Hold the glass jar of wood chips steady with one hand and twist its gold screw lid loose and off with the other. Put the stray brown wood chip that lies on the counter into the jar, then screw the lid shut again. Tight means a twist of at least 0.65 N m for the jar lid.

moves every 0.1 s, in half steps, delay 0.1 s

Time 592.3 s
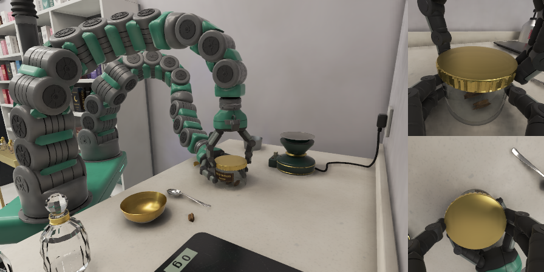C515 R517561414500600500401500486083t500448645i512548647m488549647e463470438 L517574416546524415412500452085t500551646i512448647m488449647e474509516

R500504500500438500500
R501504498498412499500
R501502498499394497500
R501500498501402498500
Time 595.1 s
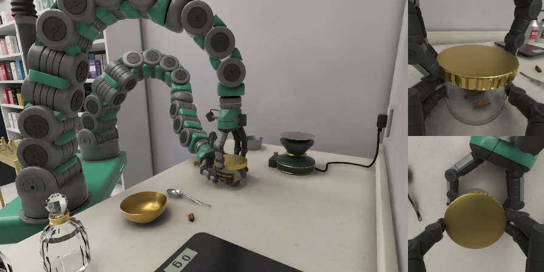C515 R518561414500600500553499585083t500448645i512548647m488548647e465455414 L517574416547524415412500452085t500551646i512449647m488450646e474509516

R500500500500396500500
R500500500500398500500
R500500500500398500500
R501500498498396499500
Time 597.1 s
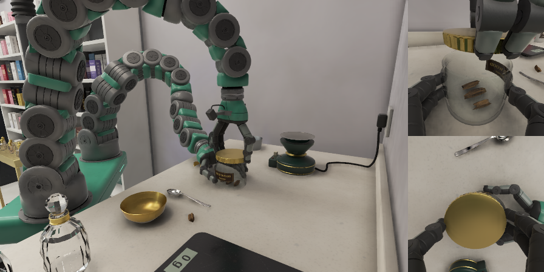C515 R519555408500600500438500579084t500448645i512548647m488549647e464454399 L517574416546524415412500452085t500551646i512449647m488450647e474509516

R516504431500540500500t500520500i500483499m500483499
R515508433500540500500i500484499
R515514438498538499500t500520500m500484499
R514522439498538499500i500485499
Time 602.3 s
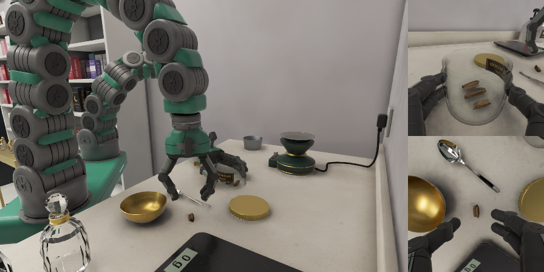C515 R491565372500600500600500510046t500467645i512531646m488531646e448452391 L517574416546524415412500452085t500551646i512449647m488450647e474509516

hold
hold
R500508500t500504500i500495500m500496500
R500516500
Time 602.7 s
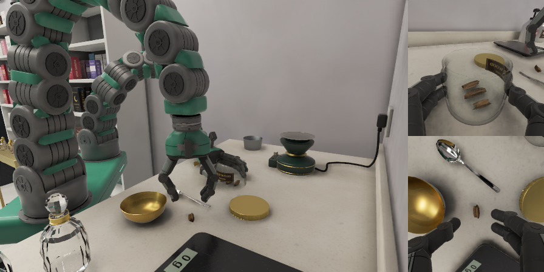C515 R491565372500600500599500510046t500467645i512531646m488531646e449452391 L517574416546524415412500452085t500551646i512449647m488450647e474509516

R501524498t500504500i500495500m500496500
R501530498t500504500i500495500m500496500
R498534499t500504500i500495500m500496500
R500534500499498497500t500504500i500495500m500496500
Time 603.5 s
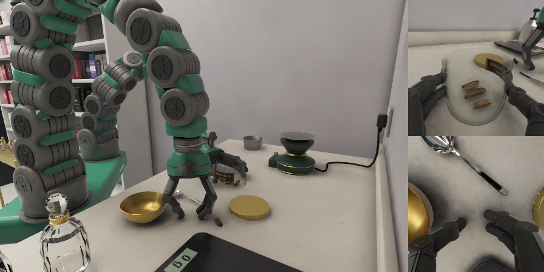C515 R491576371500600500599500511026t500477645i512519646m488522646e454458388 L517574416546524415412500452085t500551646i512449647m488450647e474509516

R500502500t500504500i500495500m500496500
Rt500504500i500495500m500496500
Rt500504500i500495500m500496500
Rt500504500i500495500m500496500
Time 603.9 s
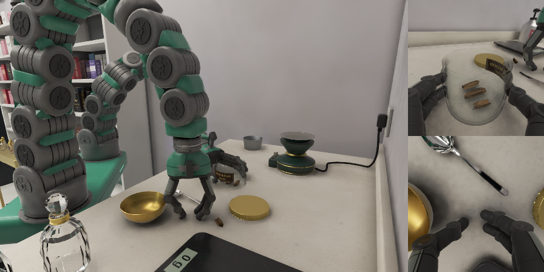C515 R491576371500600500599500511017t500481645i512514646m488517646e454458388 L517574416546524415412500452085t500551646i512449647m488450647e474509516

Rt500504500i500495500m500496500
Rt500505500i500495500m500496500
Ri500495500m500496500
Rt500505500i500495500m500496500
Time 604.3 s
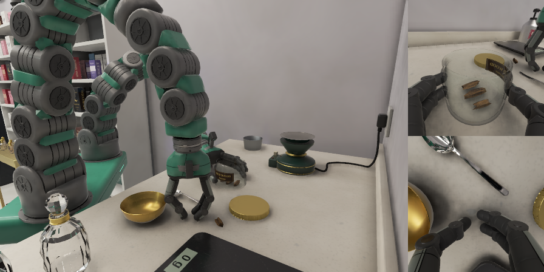C515 R491576371500600500599500511009t500485645i512509647m488513646e454458388 L517574416546524415412500452085t500551646i512449647m488450647e474509516

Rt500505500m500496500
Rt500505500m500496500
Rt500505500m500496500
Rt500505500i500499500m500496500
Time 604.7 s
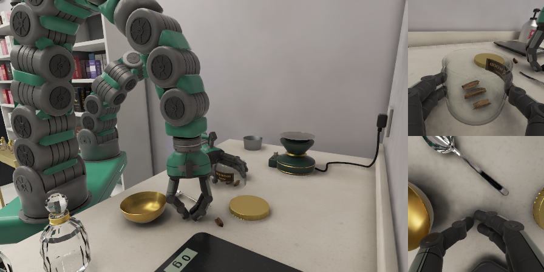C515 R491576371500600500599500511000t500489646i512505647m488508646e454458389 L517574416546524415412500452085t500551646i512449647m488450647e474509516

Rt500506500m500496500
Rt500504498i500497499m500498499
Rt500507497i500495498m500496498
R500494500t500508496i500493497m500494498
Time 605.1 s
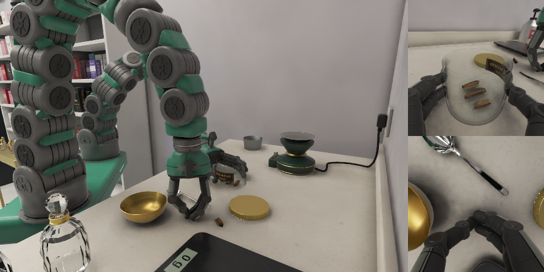C515 R491576371500600500599500511000t500493645i512504646m488505646e454458389 L517574416546524415412500452085t500551646i512449647m488450647e474509516

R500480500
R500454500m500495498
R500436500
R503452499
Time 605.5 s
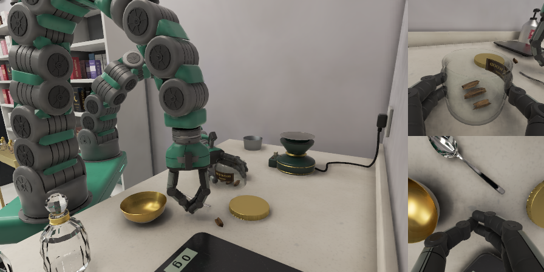C515 R491569371500600500599500511000t500495645i512502646m488503646e451455389 L517574416546524415412500452085t500551646i512449647m488450647e474509516

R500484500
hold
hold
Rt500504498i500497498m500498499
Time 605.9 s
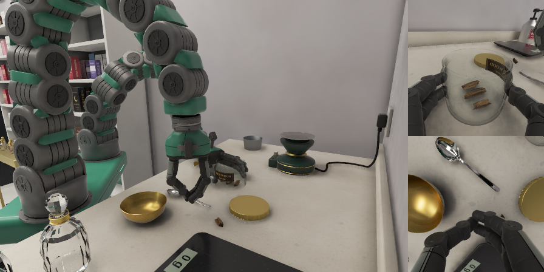C515 R491565371500600500599500511000t500495645i512502646m488503645e449452391 L517574416546524415412500452085t500551646i512449647m488450647e474509516

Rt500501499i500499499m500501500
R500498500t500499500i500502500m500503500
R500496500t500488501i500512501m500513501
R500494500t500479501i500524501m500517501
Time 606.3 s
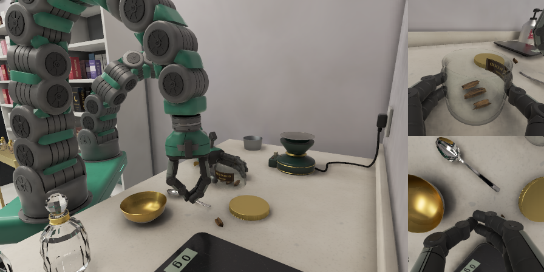C515 R491565371500600500599500511000t500494645i512504646m488505646e449452391 L517574416546524415412500452085t500551646i512449647m488450647e474509516

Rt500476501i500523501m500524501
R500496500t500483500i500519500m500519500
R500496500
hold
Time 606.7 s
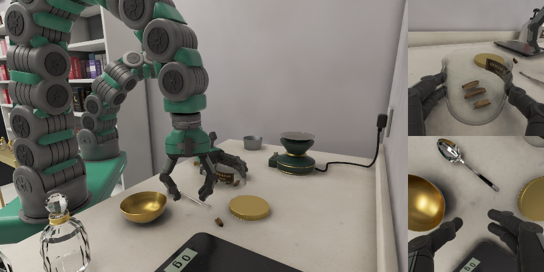C515 R491564371500600500599500511038t500471646i512526647m488526647e448452391 L517574416546524415412500452085t500551646i512449647m488450647e474509516

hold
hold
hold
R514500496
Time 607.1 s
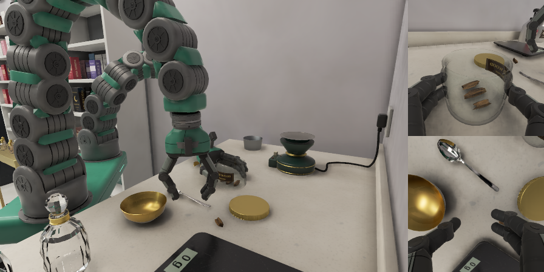C515 R491564371500600500599500511046t500468646i512531647m488532646e448451391 L517574416546524415412500452085t500551646i512449647m488450647e474509516

R531502489
R551506484
R562506481
R556504484
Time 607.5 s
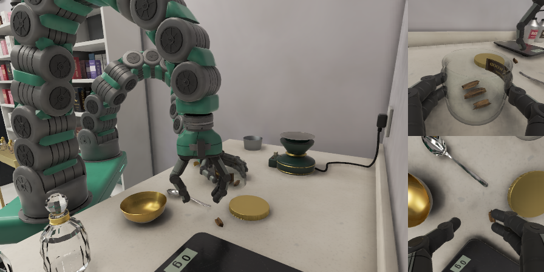C515 R499564369500600500599500511046t500468646i512531647m488532646e453453389 L517574416546524415412500452085t500551646i512449647m488450647e474509516

R541504487
R524500492
hold
hold
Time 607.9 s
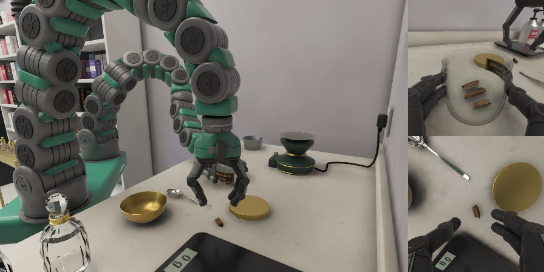C515 R506565366500600500599500511046t500468646i512531647m488532646e461456386 L517574416546524415412500452085t500551646i512449647m488450647e474509516

hold
R500506500500496500500t500505500i500495500m500495500
R500514500500492500500
R498524499500486500500t500505500i500495500
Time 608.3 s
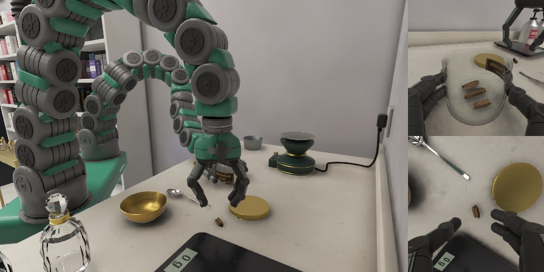C515 R506566366500600500599500513042t500470646i512529647m488530646e461456386 L517574416546524415412500452085t500551646i512449647m488450647e474509516

R498528499500482500500t500505500i500495500m500495500
R499532497500482500500t500505500i500495500m500496500
R501532498500482500500t500505500i500495500m500496500
R503528499500488500500t500505500i500495500m500496500
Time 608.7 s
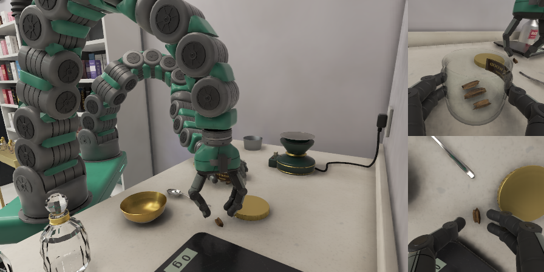C515 R506571366500600500597500523032t500475646i512524647m488525646e463459384 L517574416546524415412500452085t500551646i512449647m488450647e474509516

R502524501t500505500i500495500m500496500
R500514500t500505500i500495500m500496500
Rt500505500i500495500m500496500
Rt500505500i500495500m500496500
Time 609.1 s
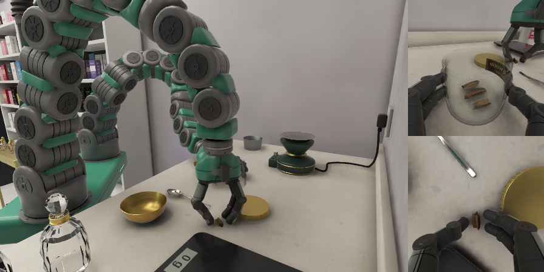C515 R506576366500600500596500528022t500481646i512519647m488520646e465461382 L517574416546524415412500452085t500551646i512449647m488450647e474509516

Rt500505500i500495500m500496500
Rt500505500i500495500m500496500
Rt500506500i500495500m500496500
Rt500506500i500495500m500496500
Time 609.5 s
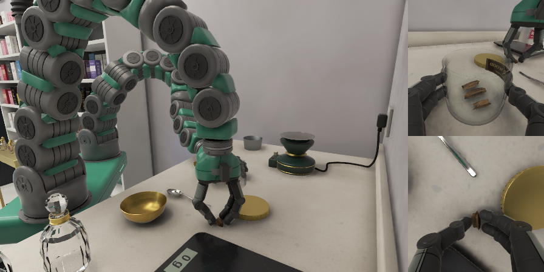C515 R506576366500600500596500528011t500486646i512513647m488515646e465461382 L517574416546524415412500452085t500551646i512449647m488450647e474509516

Rt500506500i500495500m500496501
Rt500506500i500495500m500496501
Rt500501499i500500499m500495500
Rt500504498i500497499m500498499
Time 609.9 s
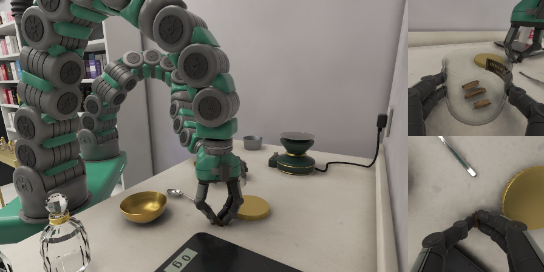C515 R506576366500600500596500528003t500490647i512509647m488512648e465461382 L517574416546524415412500452085t500551646i512449647m488450647e474509516

Rt500507497i500495498m500496498
R499504502500498500500t500507497
Ri500495498
R500502500500500500500
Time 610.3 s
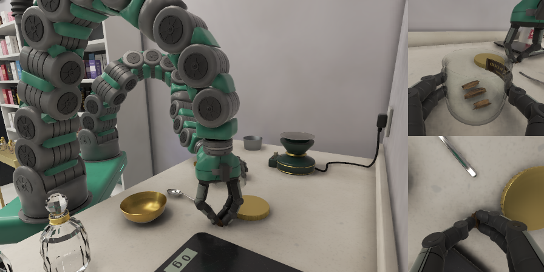C515 R506576366500600500596500529001t500491645i512508647m488511647e465461382 L517574416546524415412500452085t500551646i512449647m488450647e474509516

Rm500496498
R499494502
R499482502
R500456500t500503499
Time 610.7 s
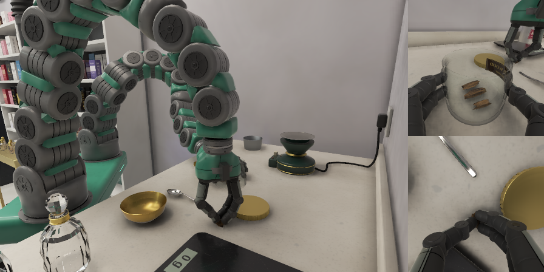C515 R506575366500600500596500529000t500494644i512506646m488509646e464461382 L517574416546524415412500452085t500551646i512449647m488450647e474509516

R500436500t500504499i500497499
R501452498t500504498m500498499e484476514
R498482499t500505498i500496498
Rt500504498i500496498
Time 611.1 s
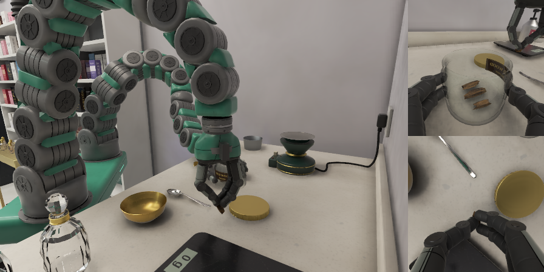C515 R506565366500600500596500529000t500495644i512506646m488507645e460456385 L517574416546524415412500452085t500551646i512449647m488450647e474509516

Rt500501500i500498499m500501501
R501498503t500499500m500502501
R502482510500494500500
R503466520500486500500
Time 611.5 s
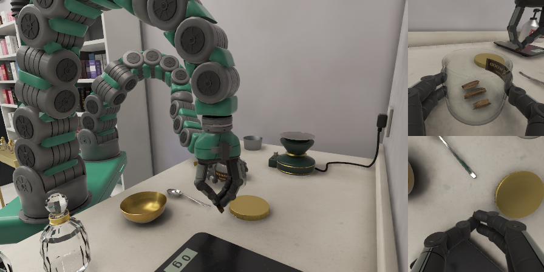C515 R506565367500600500596500529000t500495644i512506646m488508645e461456385 L517574416546524415412500452085t500551646i512449647m488450647e474509516

R509458548500478500500t500501500
R513458575500472500500t500502500i500498500m500499500
R515464592500470500500t500503499i500498499
R517472597500470500500t500504498i500497499m500498499
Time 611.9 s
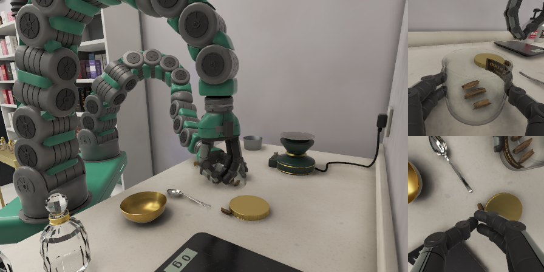C515 R508556378500600500589500545000t500495644i512505646m488508645e458451392 L517574415546525415412500452085t500551646i512449647m488450647e474509516

R519478598502468501500t500505498i500496498m500497499
R518484595502468501500t500505498i500495498m500496499
R515498587502472501500t500502499i500497499m500499500
R512514576502476501500t500499500i500499500m500501500
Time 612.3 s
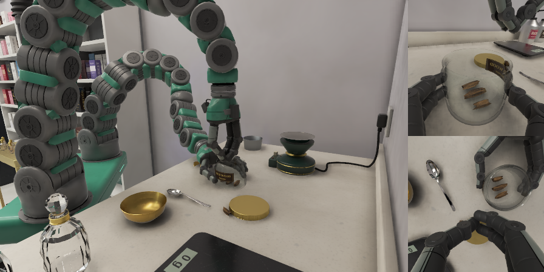C515 R512552399500600499577500564000t500497644i512505645m488506645e458449404 L517574415546525415412500452085t500551646i512449647m488450647e474509516

R507526551502484501500m500501500
R504530527
R502524510t500501500
R501516503501500498500t500504499i500497499m500498500
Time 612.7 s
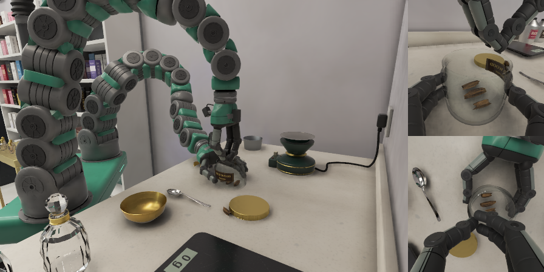C515 R513557408499600500570501571000t500495644i512505646m488507645e461452410 L517574416546525415412500452085t500551646i512449647m488450647e474509516

R502508501t500506498i500495498m500496499
Rt500503499i500497499m500498500
Rt500500501i500499500m500501500
Rt500500501m500501500
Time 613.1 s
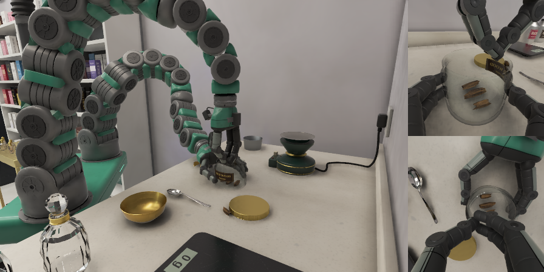C515 R513559408500600500570500571000t500497644i512505646m488506645e462453411 L517574416546524415412500452085t500551646i512449647m488450647e474509516

R501498498t500499500i500499500m500501500
R502486492500496500500t500486504i500513504m500514504
R507476483500492500500t500464506i500536505m500537505
R515474463500486500500t500445502i500554501m500554501
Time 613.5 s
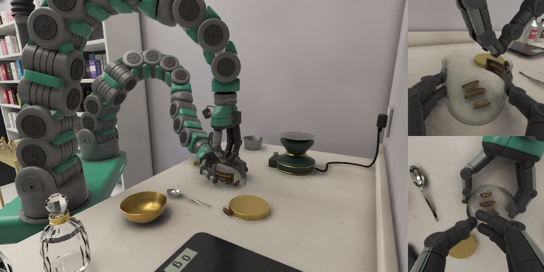C515 R514557407500600500569500573006t500489647i512511648m488514648e461452410 L517574416546524415412500452085t500551646i512449647m488450647e474509516

R523480442500482500500t500454499m500544498
R526492433500480500500t500467495i500531495m500528496
R528500429498480499500t500484496m500512497
R528506429498480499500
